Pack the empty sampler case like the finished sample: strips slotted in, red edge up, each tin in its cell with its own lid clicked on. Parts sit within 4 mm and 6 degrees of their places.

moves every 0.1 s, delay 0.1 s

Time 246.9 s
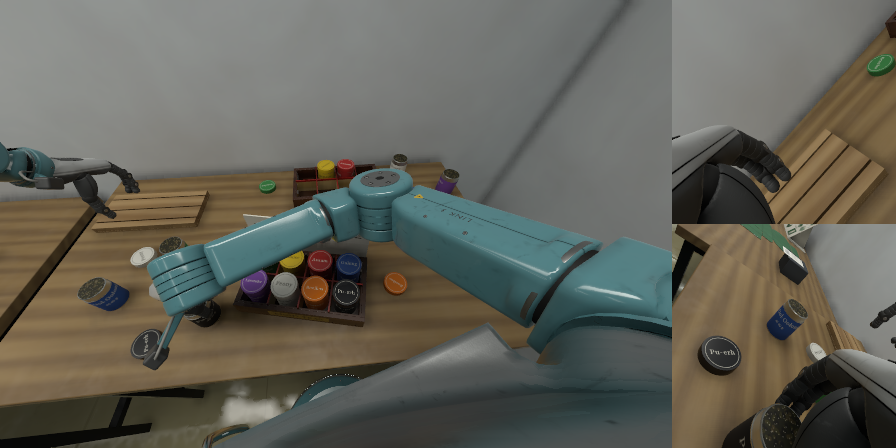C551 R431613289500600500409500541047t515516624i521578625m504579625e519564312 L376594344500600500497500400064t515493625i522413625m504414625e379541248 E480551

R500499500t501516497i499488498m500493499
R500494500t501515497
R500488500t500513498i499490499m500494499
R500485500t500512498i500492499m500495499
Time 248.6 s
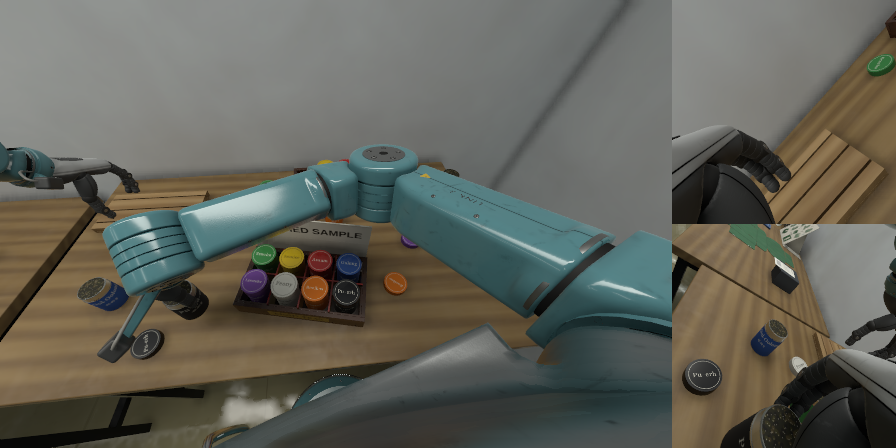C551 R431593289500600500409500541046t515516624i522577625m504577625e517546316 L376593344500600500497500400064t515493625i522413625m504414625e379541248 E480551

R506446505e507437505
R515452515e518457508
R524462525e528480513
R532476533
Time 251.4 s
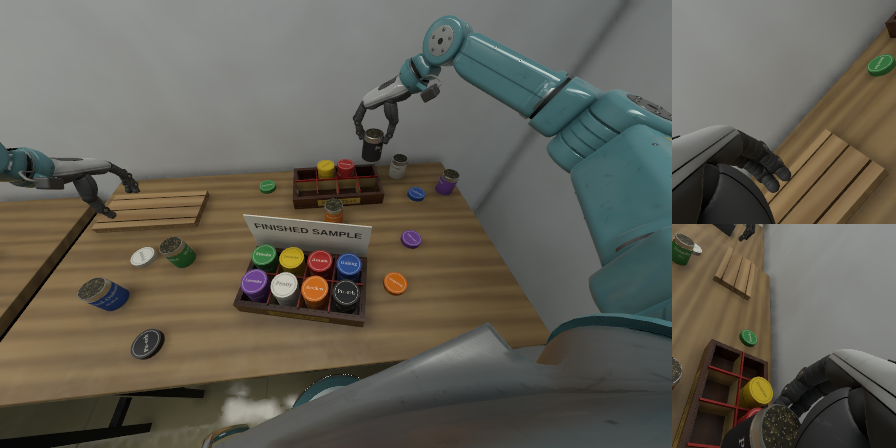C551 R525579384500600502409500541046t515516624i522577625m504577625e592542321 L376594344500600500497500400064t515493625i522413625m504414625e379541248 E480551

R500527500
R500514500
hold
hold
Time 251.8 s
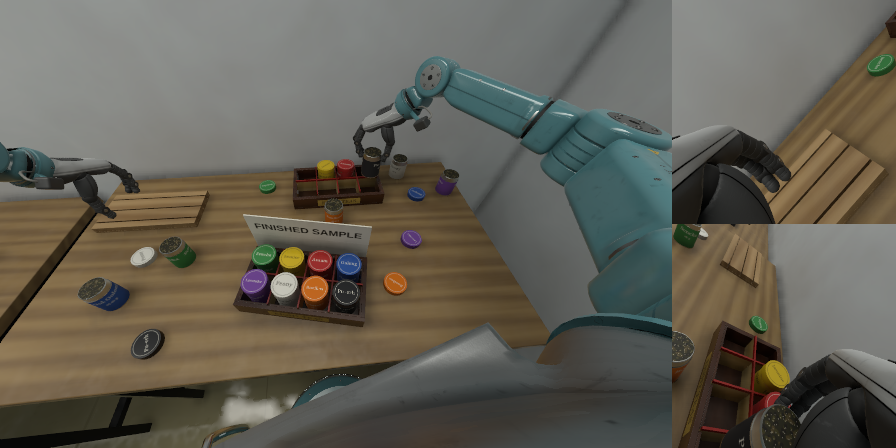C551 R526591384501600502409500541046t515516624i522577625m504577625e593546320 L376594344500600500497500400064t515493625i522413625m504414625e379541248 E480551

hold
hold
R500504499
R501509499
R501515499
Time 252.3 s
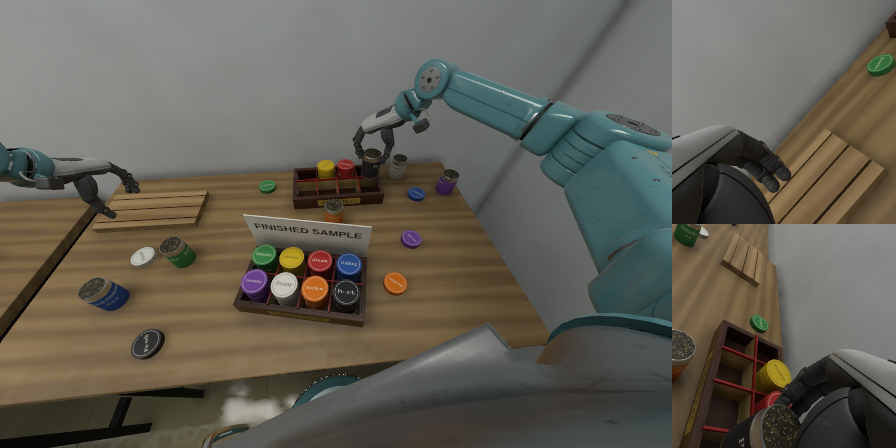C551 R526592384501600502409500541046t515516624i522577625m504577625e593547320 L376594344500600500497500400064t515493625i522413625m504414625e379541248 E480551

R501519499
R500523500
R500525500t502507500i499495500m500497499
R500526500
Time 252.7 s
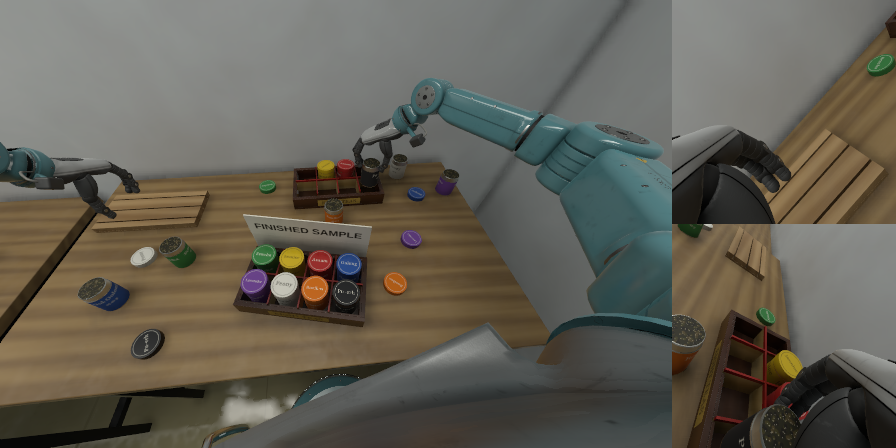C551 R526602384501600502409500541046t516516624i521577625m504577625e592551319 L376594344500600500497500400064t515493625i522413625m504414625e379541248 E480551

R500524500501501500500
R500517500
R500511500500500500500t500506499i500497499m500498499
R500508500t500502500i500499500m500499500
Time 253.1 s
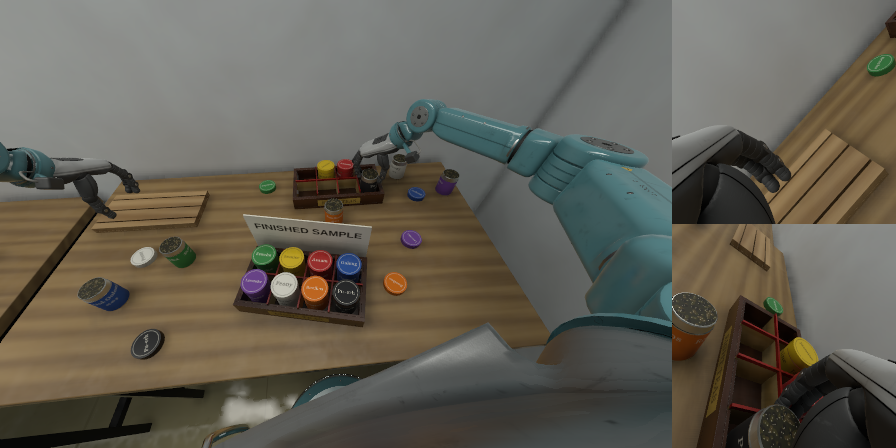C551 R526610384501600503409499541046t517515625i521577626m504577625e592554319 L376594344500600500497500400064t515493625i522413625m504414625e379541248 E480551

R500507500t500499500i500501500m500501500
R500504500t500499500i500501500m500502500
Rt500498500i500502500m500502500
Rt500497500i500503500m500503500
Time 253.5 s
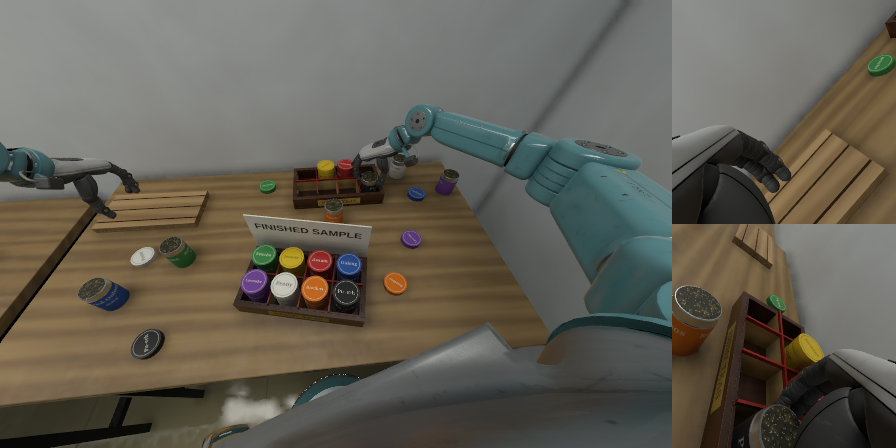C551 R526611384501600503409499541050t517514625i521578626m504579625e591555319 L376594344500600500497500400064t515493625i522413625m504414625e379541248 E480551

Rt500495500i500506500m500505500
Rt499495500i500506500m500505500
Ri500504500
Rt499499500
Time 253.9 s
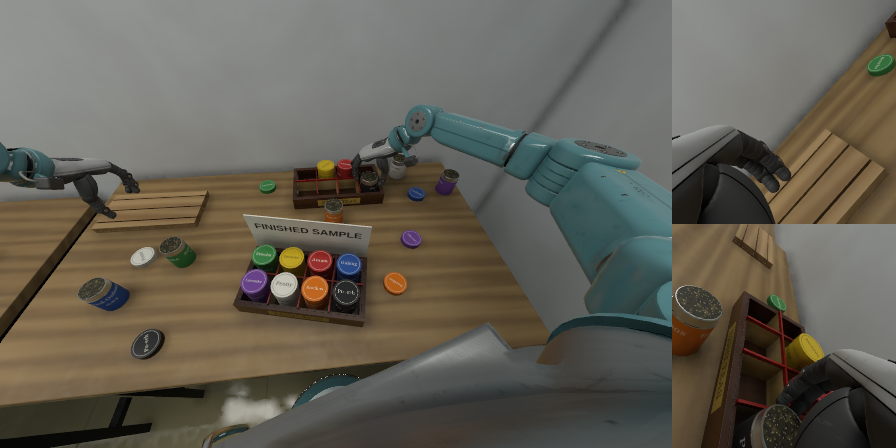C551 R526612384501600503409499541060t516509625i521584626m504584625e591555319 L376594344500600500497500400064t515493625i522413625m504414625e379541248 E480551

R500494500
R500484500
R507475501500502500500t499497500i500503500m500504500e508486499
R519471502500504500500
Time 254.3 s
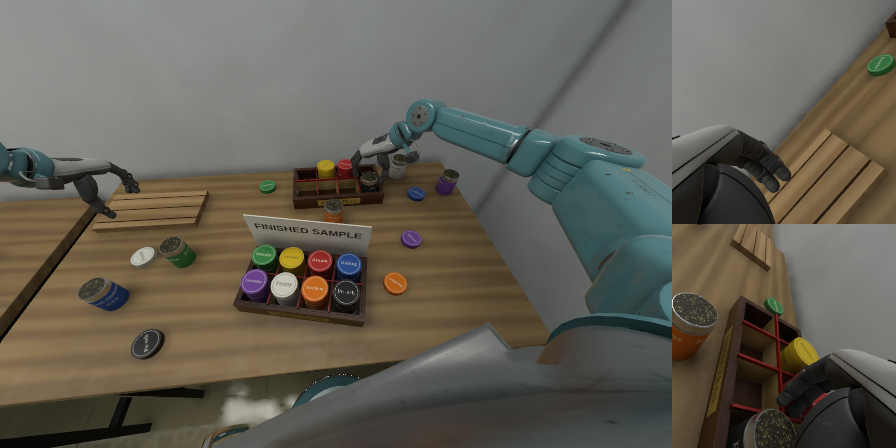C551 R527606384501600503409500542062t516508625i521586626m504585625e593552319 L376594344500600500497500400064t515493625i522413625m504414625e379541248 E480551

R533477503500507501500
R544490504499510501500
R550500505499512500500
R551503505499512500500
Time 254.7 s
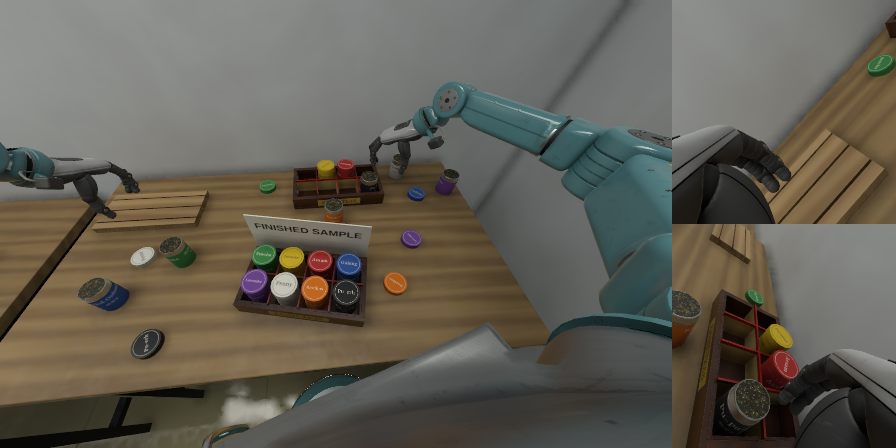C551 R544600386500600502416499554067t515506625i521588626m504588625e602549313 L376593344500600500497500400064t515493625i522413625m504414625e379541248 E480551

R551504505499512500500
R552504505499512500500
R552504505500512500500
R552504505500512500500e515494486
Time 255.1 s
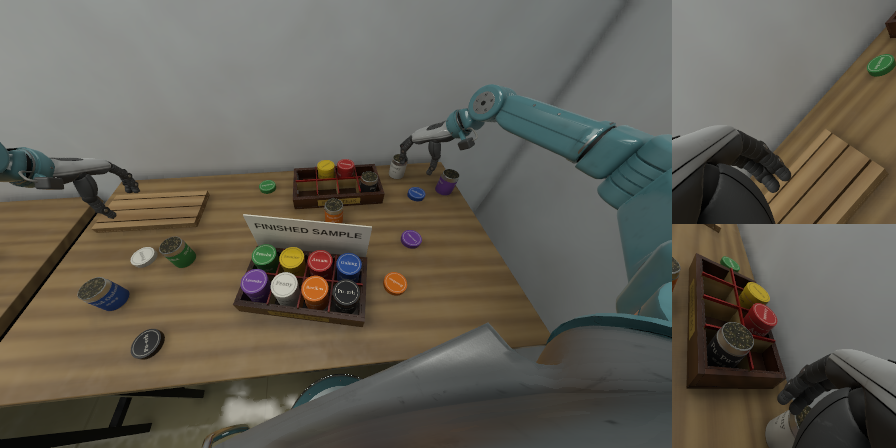C551 R562602387500600501425500566067t515506625i521588626m504588625e609548308 L376594344500600500497500400064t515493625i522413625m504414625e379541248 E480551

R550504505499512501500
R548503505499512500500
R541503504500510500500
R531502503500507500500
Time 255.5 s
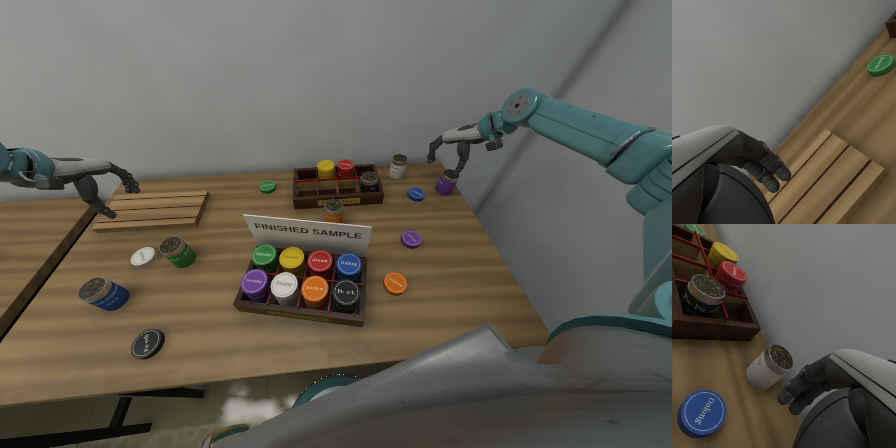C551 R583603390500600500437500578067t515506625i521588626m504588625e614547303 L376594344500600500497500400064t515493625i522413625m504414625e379541248 E480551

R520501502500505500500
R508501501
hold
hold
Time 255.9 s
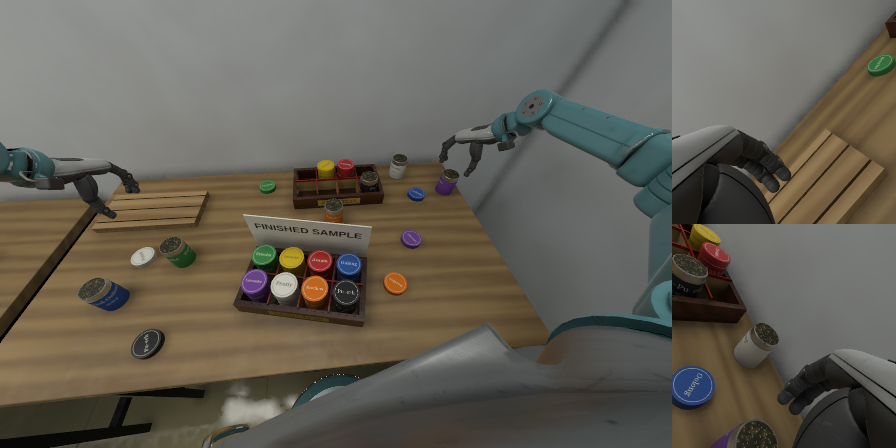C551 R590604390499600500442499581067t515506625i521588626m504588625e615547302 L376594344500600500497500400064t515493625i522413625m504414625e379541248 E480551

R500504500
R500508500
R500510500
R500509500
R500509500
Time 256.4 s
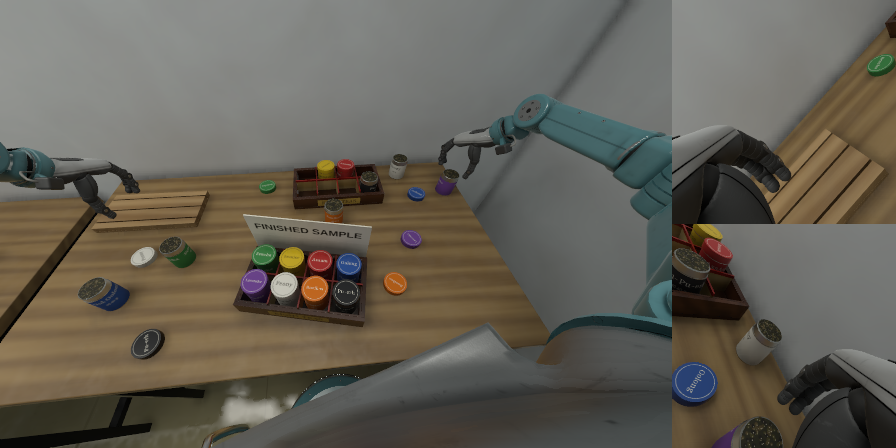C551 R590606390499600500442499581067t515506625i521588626m504588625e615548302 L376594344500600500497500400064t515493625i522413625m504414625e379541248 E480551

R500509500
R500510500
R500510500t500501499i500498499m500497500
R500510500500499499500t500506499i500493499m500492500
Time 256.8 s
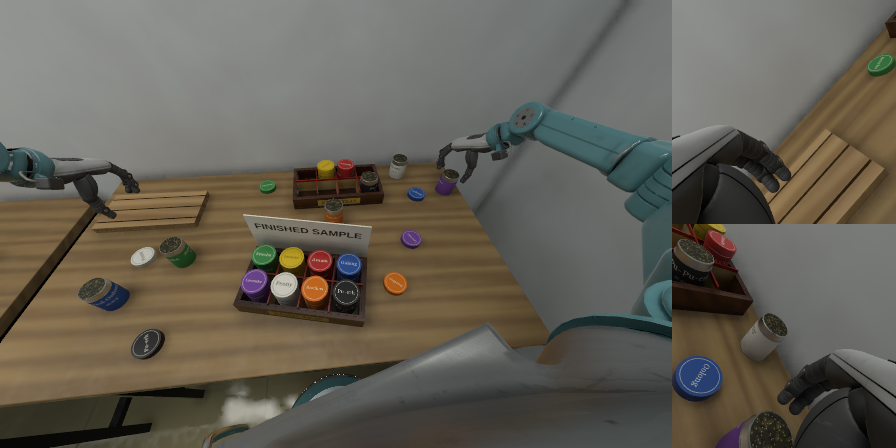C551 R590610390499600500442499581067t515506625i521588626m504588625e614549302 L376594344500600500497500400064t515493625i522413625m504414625e379541248 E480551

R500508500t500510500i500489500m500488500
R500505500500500500500t500503500i500497500m500499500
Rt500508500i500495500m500499500
Rt500503500i500497500m500497500
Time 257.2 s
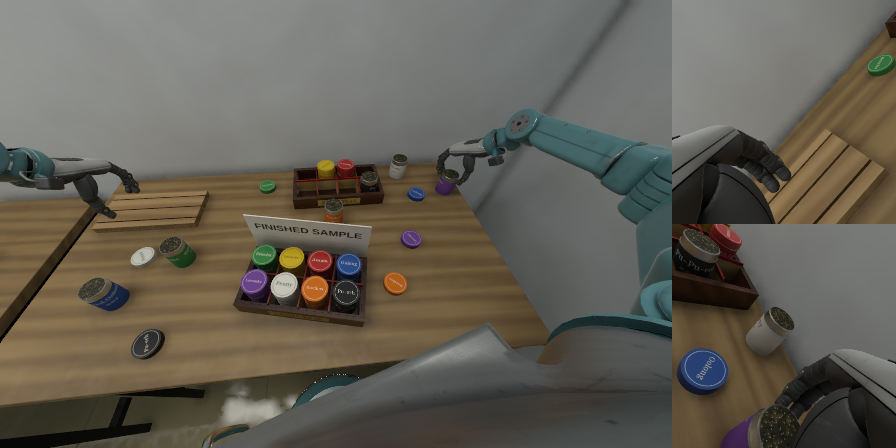C551 R590613390500600500441500581051t515513624i521579625m504579625e614550303 L376594344500600500497500400064t515493625i522413625m504414625e379541248 E480551

Rt500504500
Rm500499500
Rt501510499i500494500m500500499
R500495500t501516497i499490499m500498499
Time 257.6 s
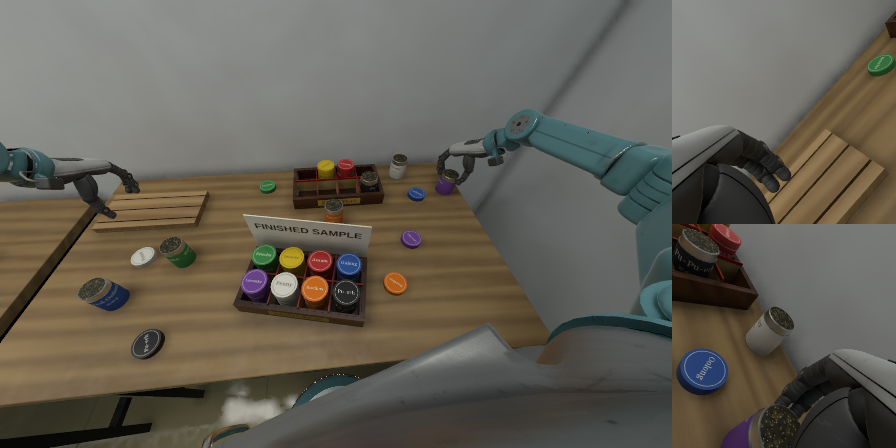C551 R590614390500600500441500581047t515516624i521577625m504578625e614550303 L376594344500600500497500400064t515493625i522413625m504414625e379541248 E480551

R500489500t501516497m500496499
R500485500t501516497i499487498m500494499
R500484500t501513498i500489498
R500485500t501511499m500495500
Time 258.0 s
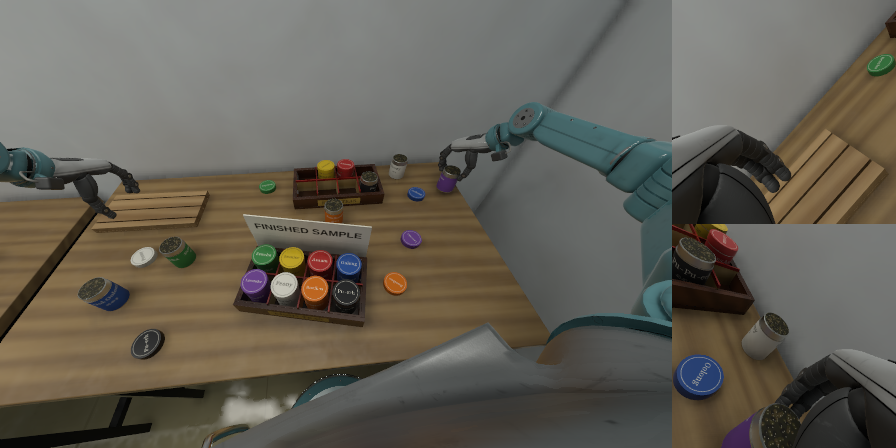C551 R590608390500600500441500581045t515518624i521577625m504578625e615549302 L376594344500600500497500400064t515493625i522413625m504414625e379541248 E480551

R500487500t501510499i500491499m500496500
R500492500t501510499i499492499m500498500
Rt501509499i499494500
Rt500508499i500495499
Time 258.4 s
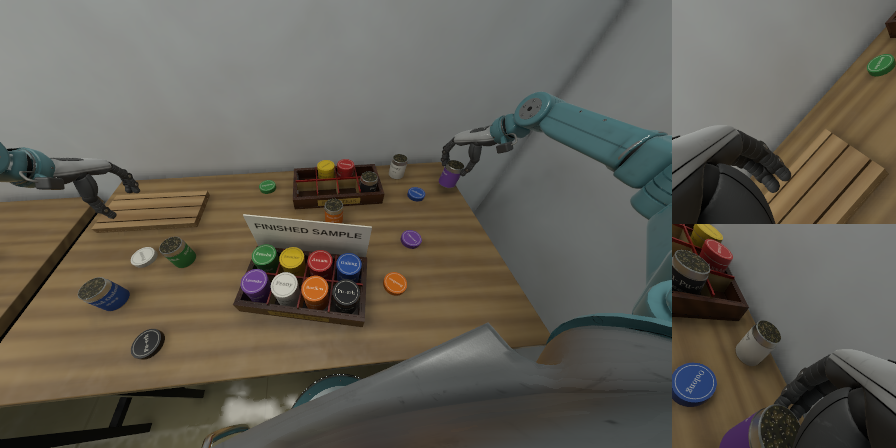C551 R590605390500600500441500581045t515516624i521577625m504577625e615548302 L376594344500600500497500400064t515493625i522413625m504414625e379541248 E480551

Rt500507499m500499499
Rt500506499i500495499
R498494500m500499500
R496484500t501508499i499494499
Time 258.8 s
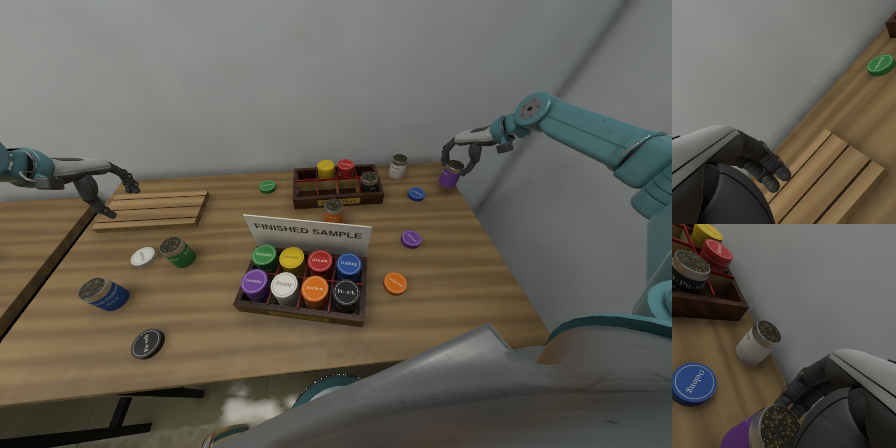C551 R590605390500600500441500581046t515516624i521577625m504577625e615548302 L376594344500600500497500400064t515493625i522413625m504414625e379541248 E480551

R488474499t501511499i499493499m501497500
R474469497i500492499
R461473496e499490502
R451483496t501510499
